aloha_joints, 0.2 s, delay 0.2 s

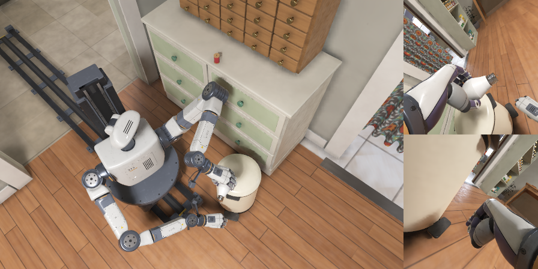R joints 71 5 -105 82 14 -24 71, 522 218 173, 17 35 -92, 51 76 39, 0, tips 21 44 81, 17 48 125, 6 44 74, -10 40 66, -22 39 59. L joints -19 136 44 124 87 -84 98, 478 268 553, 15 11 -98, -80 -57 -18, 50, tips 16 -13 125, 21 -80 125, 4 -76 125, -12 -72 122, -28 -74 109. Torso joints 36. Base. Camera 847 -9 1836, -44 23 -86, 57 82 -7
[-0.326, 2.376, 0.775, 2.166, 1.519, -1.458, 1.718, 0.52, 0.016, -0.013, 0.125, 0.021, -0.080, 0.125, 0.004, -0.076, 0.125, -0.012, -0.072, 0.122, -0.028, -0.074, 0.109, 1.234, 0.086, -1.841, 1.430, 0.247, -0.424, 1.246, 0.00, 0.021, 0.044, 0.081, 0.017, 0.048, 0.125, 0.006, 0.044, 0.074, -0.010, 0.040, 0.066, -0.022, 0.039, 0.059, 0.036, 0.000, 0.000, 0.000]

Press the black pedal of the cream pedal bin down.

[-0.325, 2.375, 0.775, 2.165, 1.520, -1.458, 1.717, 0.37, 0.017, -0.031, 0.123, 0.021, -0.070, 0.124, 0.004, -0.069, 0.124, -0.012, -0.072, 0.122, -0.028, -0.074, 0.109, 1.035, -0.102, -1.800, 1.140, 0.236, -0.409, 1.111, 0.00, 0.021, 0.044, 0.080, 0.017, 0.048, 0.125, 0.006, 0.043, 0.074, -0.010, 0.040, 0.066, -0.022, 0.039, 0.060, 0.036, 0.000, 0.000, 0.000]
